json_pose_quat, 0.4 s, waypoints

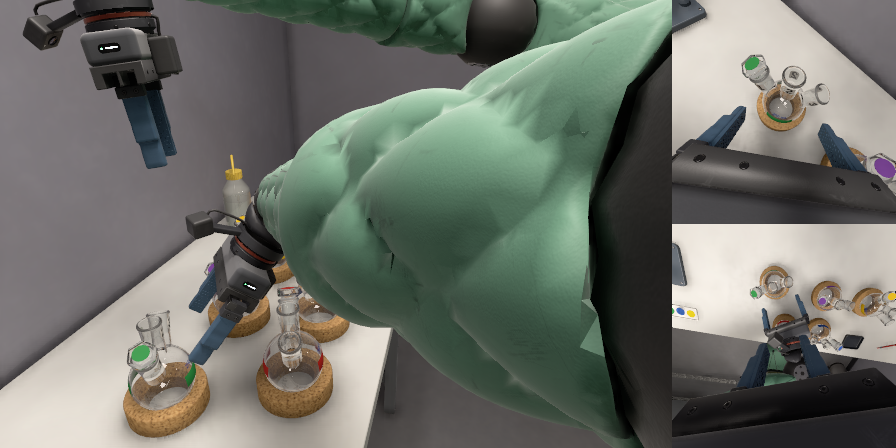R 976 138 357, -10 -3 -99, 42 -91 -1, 43. L 965 144 121, 54 35 -77, 55 -83 0, 101. Camera 664 521 463, 25 -88 -41, -96 -26 -3
{"right": {"position": [0.976, 0.138, 0.357], "rotation": [0.004, 0.975, 0.214, -0.052], "gripper": 0.043}, "left": {"position": [0.965, 0.144, 0.121], "rotation": [0.097, -0.900, -0.271, -0.329], "gripper": 0.101}}

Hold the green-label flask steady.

{"right": {"position": [0.977, 0.138, 0.357]}, "left": {"position": [1.014, 0.177, 0.052], "rotation": [0.097, -0.903, -0.266, -0.324]}}
